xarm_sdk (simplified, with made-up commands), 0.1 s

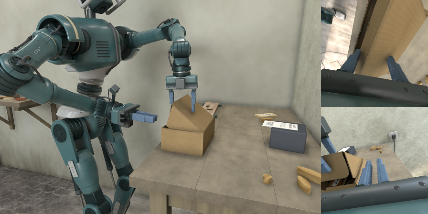R 434 -225 138, 100 4 -8, 4 -100 0, 13. L 490 -81 145, 5 1 -100, 98 18 5, 65. Base. Camera 747 -858 346, -40 89 -23, 91 41 -1
right.set_servo_cartesian([434.0, -225.5, 137.8, 177.2, -85.5, 5.3])
right.set_gripper_position(101)
left.set_servo_cartesian([489.9, -81.2, 144.7, 177.0, 0.0, 100.4])
left.set_gripper_position(502)
base.move(0.0, 0.0, 0.0)

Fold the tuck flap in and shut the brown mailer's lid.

right.set_servo_cartesian([435.2, -226.5, 137.2, 177.6, -85.4, 4.8])
left.set_servo_cartesian([484.9, -82.6, 129.6, 171.5, 0.2, 100.4])
left.set_gripper_position(497)
base.move(0.2, -0.1, 0.0)
